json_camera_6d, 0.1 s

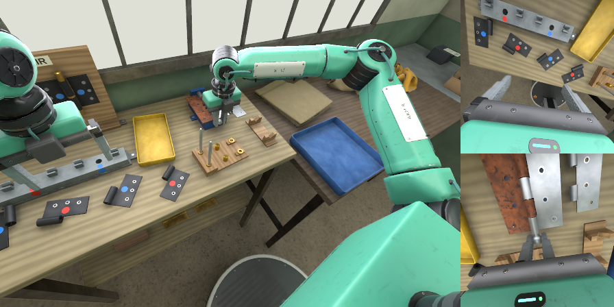R -37 -111 709, -12 59 79, 86 -34 39, 18. L -292 25 383, -12 59 80, 80 -41 43, 110. Base. Camera 552, 12 -59 -80
{"right": {"position": [-0.037, -0.111, 0.709], "rotation": [-0.502, -0.728, 0.468, 0.856, -0.341, 0.387], "gripper": 0.018}, "left": {"position": [-0.292, 0.025, 0.383], "rotation": [-0.584, -0.691, 0.426, 0.803, -0.413, 0.430], "gripper": 0.110}, "base": [0.000, 0.000, 0.000]}

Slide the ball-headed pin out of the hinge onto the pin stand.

{"right": {"position": [-0.033, -0.104, 0.706], "rotation": [-0.502, -0.727, 0.468, 0.856, -0.342, 0.387], "gripper": 0.001}, "left": {"position": [-0.292, 0.025, 0.384], "rotation": [-0.584, -0.692, 0.425, 0.803, -0.413, 0.430], "gripper": 0.110}, "base": [0.000, 0.000, 0.000]}
